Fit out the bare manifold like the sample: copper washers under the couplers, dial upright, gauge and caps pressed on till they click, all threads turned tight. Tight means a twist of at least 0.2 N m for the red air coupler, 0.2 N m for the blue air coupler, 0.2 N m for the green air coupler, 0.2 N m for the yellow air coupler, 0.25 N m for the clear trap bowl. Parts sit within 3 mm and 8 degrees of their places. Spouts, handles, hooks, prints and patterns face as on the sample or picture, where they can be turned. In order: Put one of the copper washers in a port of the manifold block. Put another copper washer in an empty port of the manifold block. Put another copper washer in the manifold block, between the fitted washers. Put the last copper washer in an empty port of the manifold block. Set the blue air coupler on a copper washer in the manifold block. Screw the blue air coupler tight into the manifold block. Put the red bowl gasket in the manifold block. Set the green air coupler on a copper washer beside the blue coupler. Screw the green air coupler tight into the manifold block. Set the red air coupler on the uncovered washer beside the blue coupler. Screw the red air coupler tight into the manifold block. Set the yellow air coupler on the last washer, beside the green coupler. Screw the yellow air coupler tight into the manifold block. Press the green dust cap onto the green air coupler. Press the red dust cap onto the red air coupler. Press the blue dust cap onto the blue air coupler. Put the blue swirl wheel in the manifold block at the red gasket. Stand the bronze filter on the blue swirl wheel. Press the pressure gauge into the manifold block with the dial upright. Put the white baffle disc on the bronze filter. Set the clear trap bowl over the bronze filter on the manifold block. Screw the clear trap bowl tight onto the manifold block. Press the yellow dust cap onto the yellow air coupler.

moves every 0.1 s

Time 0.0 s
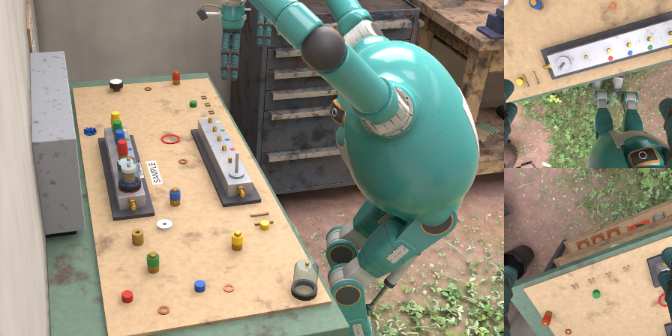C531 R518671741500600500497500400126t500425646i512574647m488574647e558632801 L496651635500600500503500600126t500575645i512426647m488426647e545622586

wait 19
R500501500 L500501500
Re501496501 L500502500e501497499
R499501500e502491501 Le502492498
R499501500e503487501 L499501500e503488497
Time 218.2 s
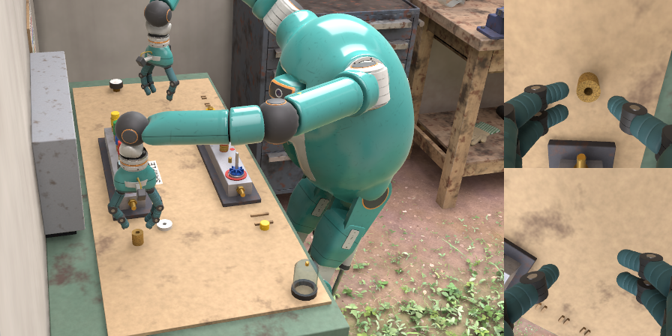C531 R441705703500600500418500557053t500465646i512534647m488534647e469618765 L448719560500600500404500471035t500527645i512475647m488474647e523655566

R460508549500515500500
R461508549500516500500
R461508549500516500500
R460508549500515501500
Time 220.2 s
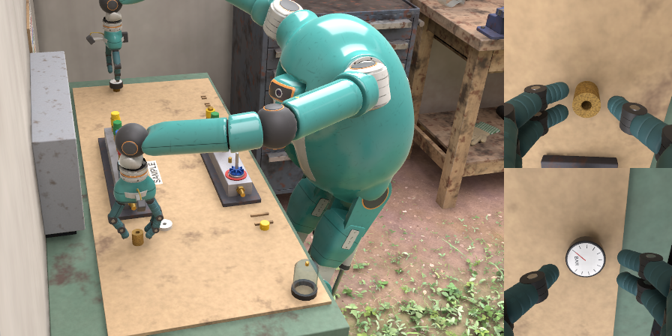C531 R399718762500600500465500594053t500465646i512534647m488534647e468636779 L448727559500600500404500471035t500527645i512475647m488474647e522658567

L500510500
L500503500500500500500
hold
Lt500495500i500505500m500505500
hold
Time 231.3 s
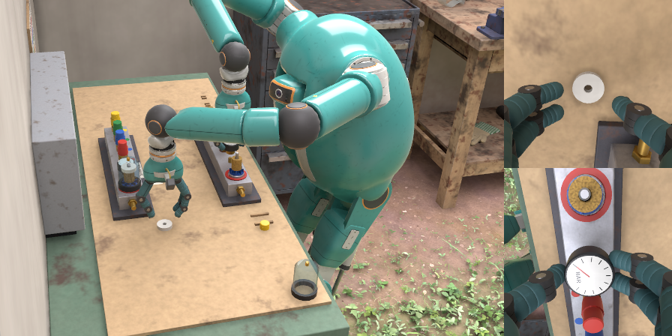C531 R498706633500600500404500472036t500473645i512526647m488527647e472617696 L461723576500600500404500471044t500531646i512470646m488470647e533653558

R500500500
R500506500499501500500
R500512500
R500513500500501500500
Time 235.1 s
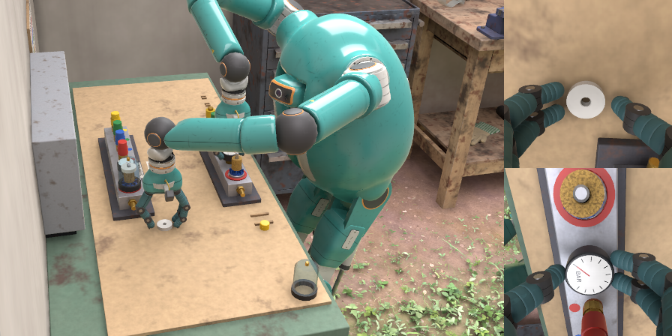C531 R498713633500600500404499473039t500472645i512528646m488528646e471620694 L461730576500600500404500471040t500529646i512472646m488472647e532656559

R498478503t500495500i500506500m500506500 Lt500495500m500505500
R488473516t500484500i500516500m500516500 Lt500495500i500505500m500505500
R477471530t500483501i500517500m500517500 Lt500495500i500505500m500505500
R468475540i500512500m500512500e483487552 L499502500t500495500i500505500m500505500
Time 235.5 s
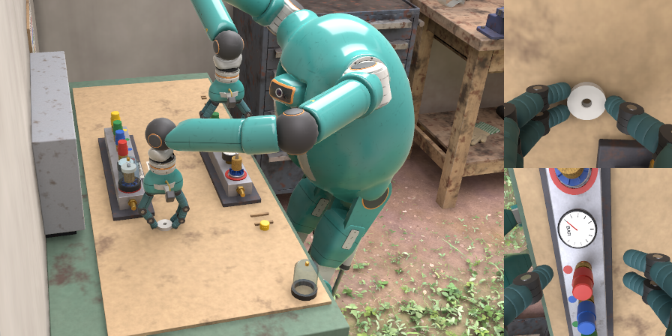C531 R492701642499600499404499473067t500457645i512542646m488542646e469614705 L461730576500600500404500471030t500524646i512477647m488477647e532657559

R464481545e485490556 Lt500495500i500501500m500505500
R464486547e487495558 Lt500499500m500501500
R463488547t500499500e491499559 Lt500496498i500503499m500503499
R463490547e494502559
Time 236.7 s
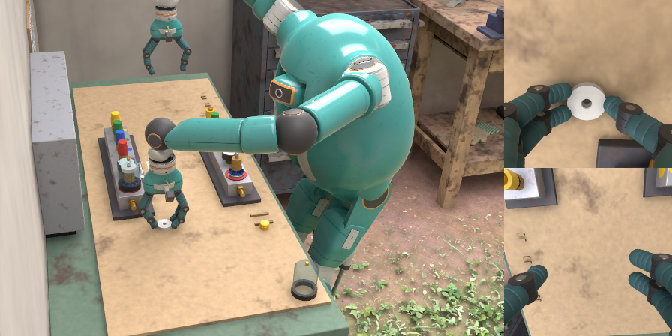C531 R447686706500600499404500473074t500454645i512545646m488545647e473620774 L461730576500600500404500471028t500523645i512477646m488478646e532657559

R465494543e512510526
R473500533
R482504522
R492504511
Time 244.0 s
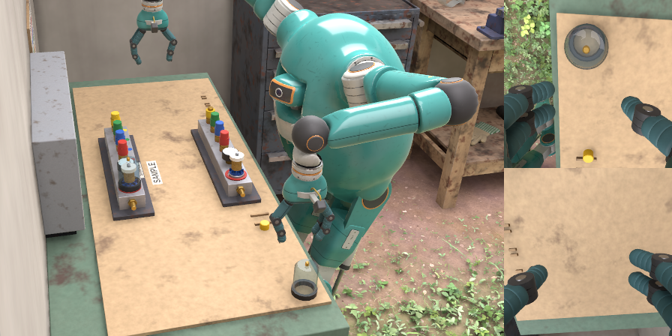C531 R437686720500600500404500473074t500454645i512545646m488545647e477624783 L538703530500600501404500471060t500539646i512462647m488462647e608634554

L512510475
L506506488
hold
L500500500
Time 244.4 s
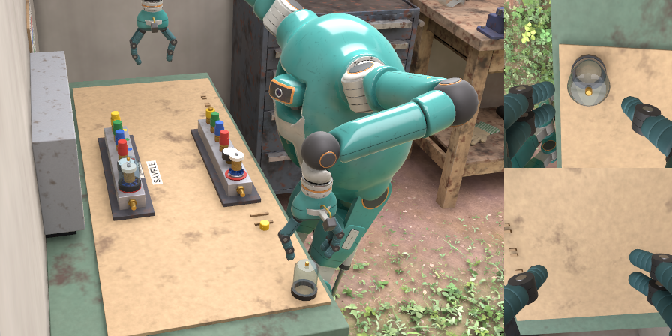C531 R437686720500600500404500473074t500454645i512545646m488545647e477624783 L542706523500600501404500471060t500539646i512462647m488462647e608634554

hold
L499502500
L498509500
L498517500
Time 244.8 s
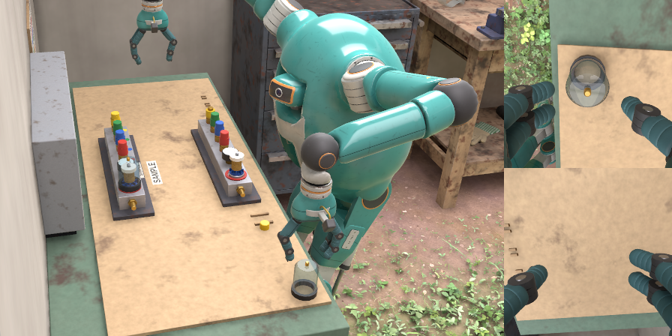C531 R437686720500600500404500473074t500454645i512545646m488545647e477624783 L541708523500600500404500471060t500539646i512462647m488462647e608634554

L499523500
L500525500
L500521500
L500515500
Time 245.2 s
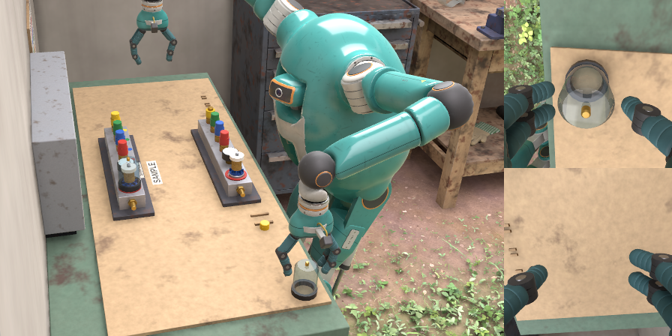C531 R437686720500600500404500473074t500454645i512545646m488545647e477624783 L541717523500600500404500471060t500540646i512462647m488462647e606635553

L500507500
hold
hold
Lt500496500i500504500m500504500
Lt500495500i500505500m500505500
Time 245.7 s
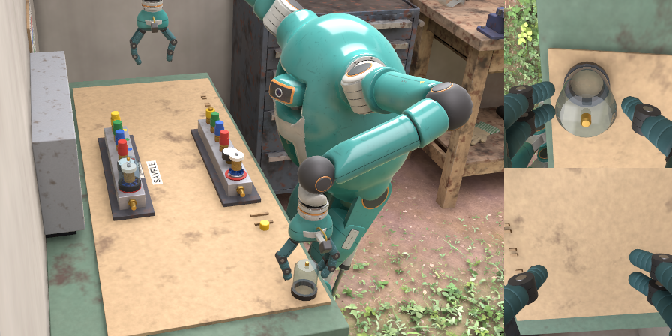C531 R437686720500600500404500473074t500454645i512545646m488545647e477624783 L541719523500600500404500471059t500539646i512463647m488462647e605636552

Lt500495500i500505500m500505500
Lt500495500i500505500m500505500
Lt500495500i500505500m500505500
Lt500495500i500505500m500505500
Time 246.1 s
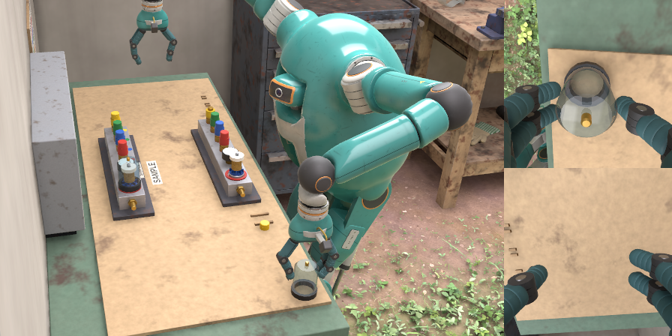C531 R437686720500600500404500473074t500454645i512545646m488545647e477624783 L541719523500600500404500471047t500533646i512468647m488468647e605636552

Lt500499500i500501500m500505500
Lt500496499i500502499m500502499
Lt500492498i500505499m500504499
Lt500487497i500509498m500507498
Lm500508498
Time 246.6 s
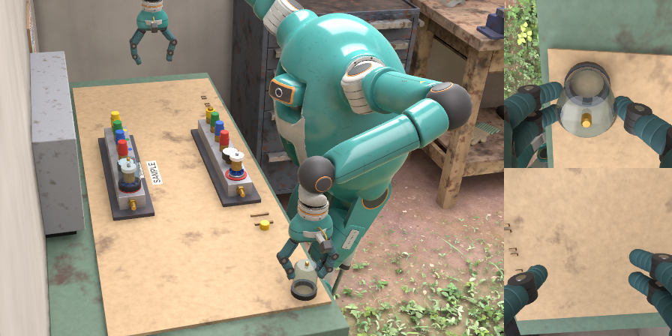C531 R437686720500600500404500473074t500454645i512545646m488545647e477624783 L541719523500600500404500471044t500531645i512470647m488470647e605636552

Li500510498m500509498
hold
hold
L499492503
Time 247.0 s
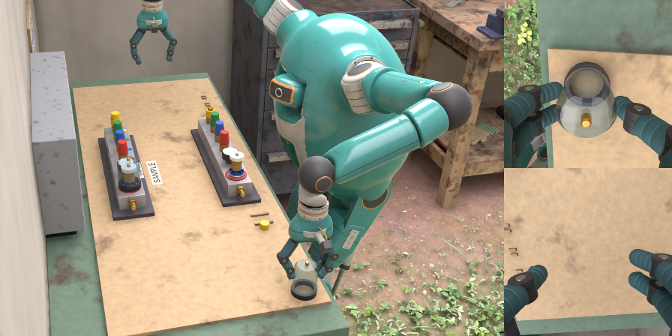C531 R437686720500600500404500473074t500454645i512545646m488545647e477624783 L541719523500600500404500471044t500531645i512470647m488470646e605636552

L496483508
L490478521
L483477536
L478478546
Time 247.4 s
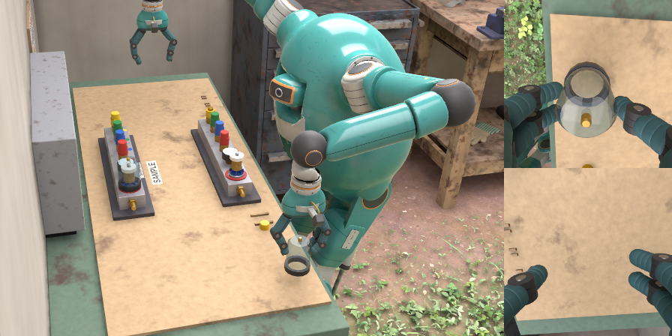C531 R437686720500600500404500473074t500454645i512545646m488545647e477624783 L536709535500600500404500471044t500531645i512470647m488470646e607634553

L476479550
L476481551
L476481552
L475481553
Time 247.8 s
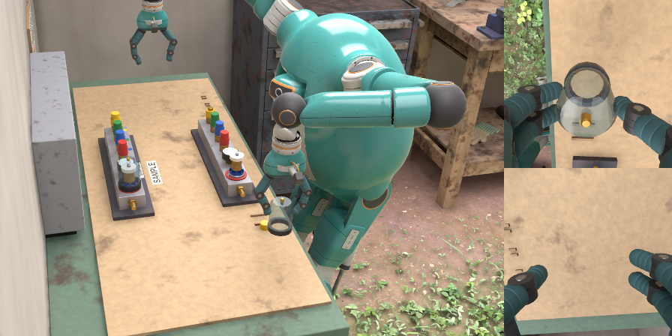C531 R437686720500600500404500473074t500454645i512545646m488545647e477624783 L527701558500600500404500471044t500531645i512470647m488470646e602634552

L475482552
L475482552500500500500
L475481552e456501491
L475482552e452497494
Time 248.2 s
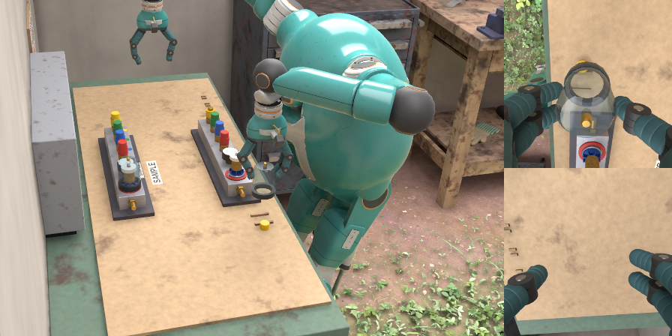C531 R437686720500600500404500473074t500454645i512545646m488545647e477624783 L517693582500600500404499471044t500531645i512470647m488470646e586636548

L475482552
L475484552
L475484552
L477489549
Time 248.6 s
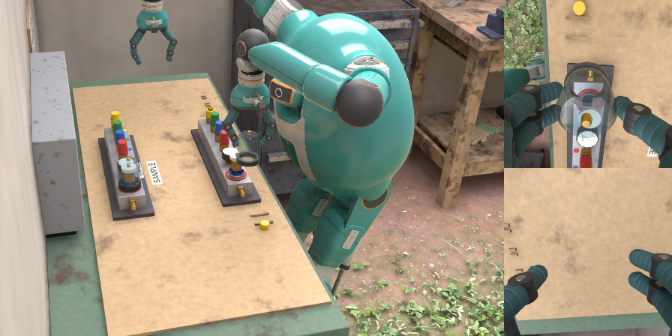C531 R437686720500600500404500473074t500454645i512545646m488545647e477624783 L507686605500600500404500471044t500531645i512470647m488470646e561635550

L479494544e450494515
L484503533e463497513
L490509521e476501509
L495508509
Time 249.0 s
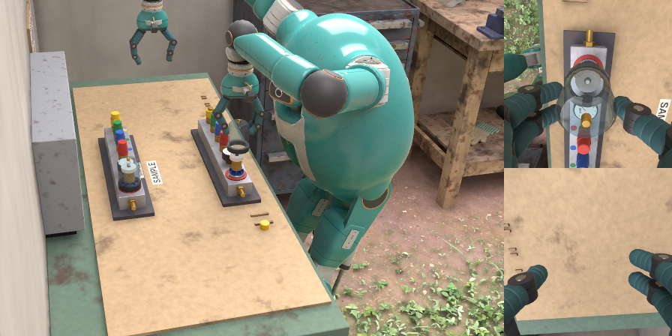C531 R437686720500600500404500473074t500454645i512545646m488545647e477625783 L502688618500600500404500471044t500531645i512470647m488470646e544633556

L499503503
hold
hold
hold
hold
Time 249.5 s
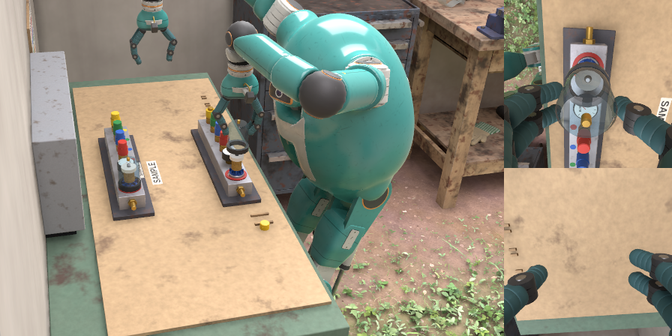C531 R437686720500600500404500473074t500454645i512545646m488545647e477625783 L502688618500600500404500471043t500531645i512470647m488470646e544634556

L500506499
L500513498
L500517499
L499518500
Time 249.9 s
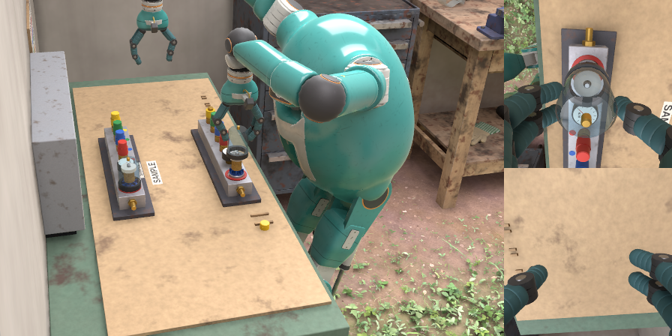C531 R437686720500600500404500473074t500454645i512545646m488545647e477625783 L502693618500600500404500471043t500531645i512470647m488470646e543636555

L499519500
L500519500
L501519500
L500517500
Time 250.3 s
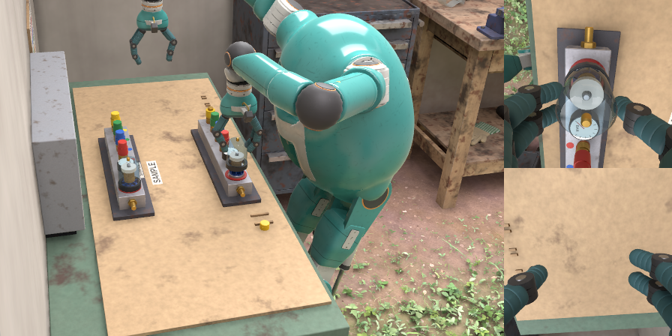C531 R437686720500600500404500473074t500454645i512545646m488545647e477625783 L502701618500600500404500471044t500531645i512470647m488470646e542640555

L500514500
L500509500
L500505500
hold
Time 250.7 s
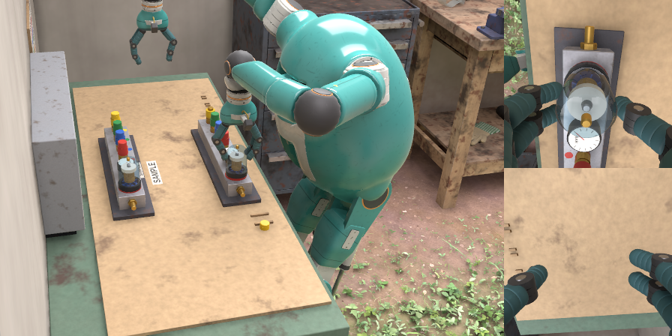C531 R437686720500600500404500473074t500454645i512545646m488545647e477625783 L501705618500600500404500471043t500531645i512470647m488470646e542643554

hold
L500500500500525500500t500485496i500512498m500512498
L500500500500550500500i500513497e500502500
L500500500500559500500t500484495
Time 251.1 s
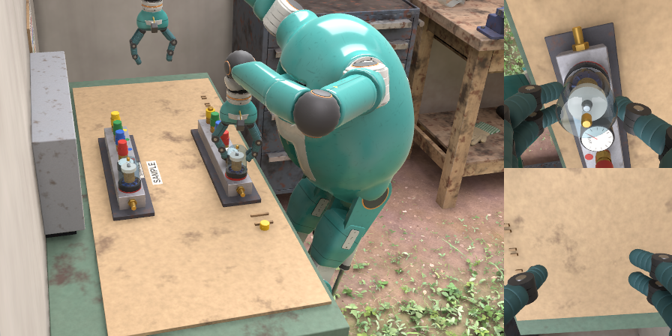C531 R437686720500600500404500473074t500454645i512545646m488545647e477625783 L502705618500600500400500507043t500531645i512470647m488470646e542644554

L500500500500559500500
L500500500500560500500
L500500500499560500500e498503500
L500500500499559500500
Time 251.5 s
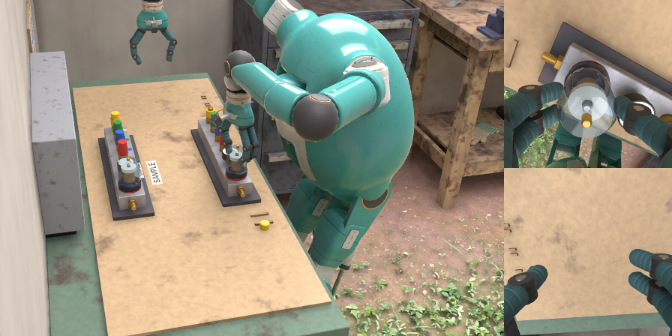C531 R437686720500600500404500473074t500454645i512545646m488545647e477625783 L502705618500600500442500581043t500530645i512471646m488470647e541646554

L500500500500560500500
L500500499501560500500e501504500
L500500499500560500500
L500500499500560500500
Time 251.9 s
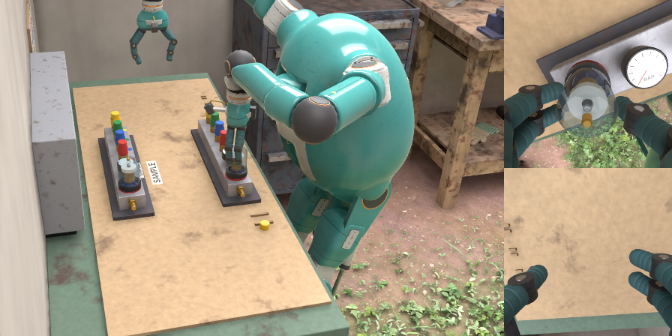C531 R437686720500600500404500473074t500454645i512545646m488545647e477624783 L502705618500600500528500596043t500531645i512471646m488471647e541648554

L500500499500559500500
L500500499500560500500e500503500
L500500499500560500500
L500500499500560500500
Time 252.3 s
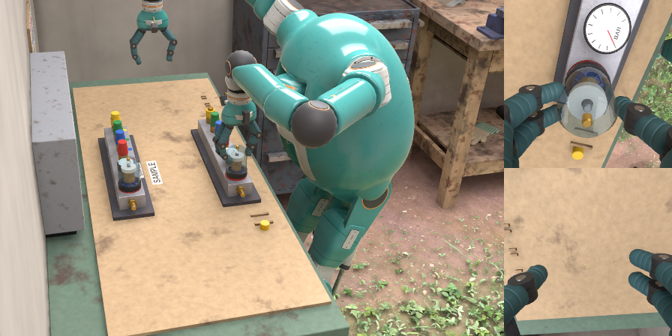C531 R437686720500600500404500473074t500454645i512545646m488545647e477624783 L502706618500600500592500539043t500531645i512471646m488471647e541650554

L500500499500560499500e499503500
L500500499500560499500
L500500499500556500500
L500500499500535500500
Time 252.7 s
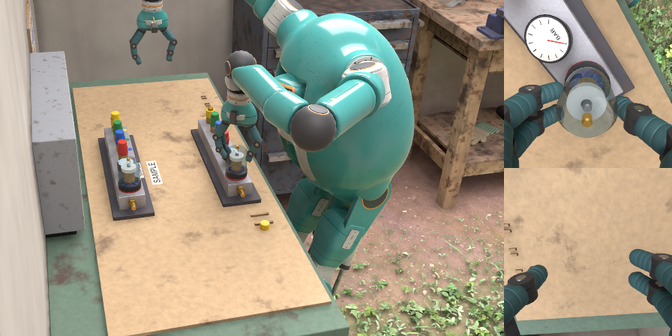C531 R437686720500600500404500473074t500454645i512545646m488545647e477625783 L502706618500600500590500455043t500531645i512471646m488471647e541652554

hold
hold
L500500499500500500500
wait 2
Lt500488497i500509498m500509498
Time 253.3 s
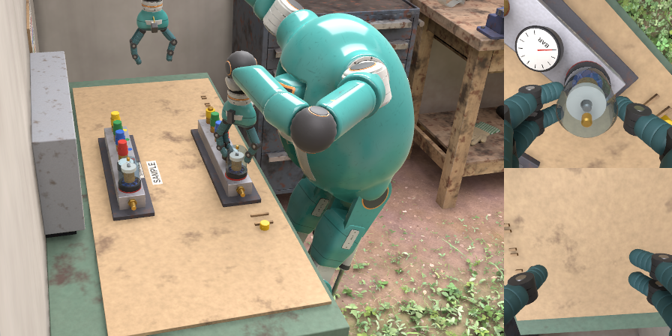C531 R437686720500600500404500473074t500454645i512545646m488545647e477625783 L502706618500600501584501445043t500531645i512471646m488471647e541652554

L499499500499496500500t500496499i500503499m500503499
L499497500499476500500t500501500i500499500m500499500
L500496500500454500500t500502500i500498500m500498500e501491501
L500496500500443500500t500503500i500497500m500497500e502490500
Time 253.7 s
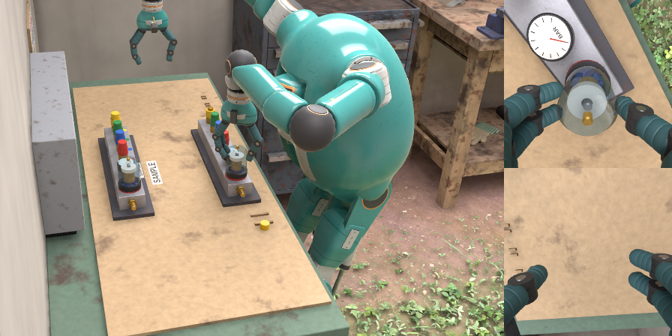C531 R437686720500600500404500473074t500454645i512545646m488545647e477624783 L502705618500600500597500477047t500533645i512469647m488469647e540651554

L500498500500441500500t500503500i500496500m500496500e501493500
L500501501501441500500t500504500i500495500m500495500
L499500501500442501500
L500500500500442500500
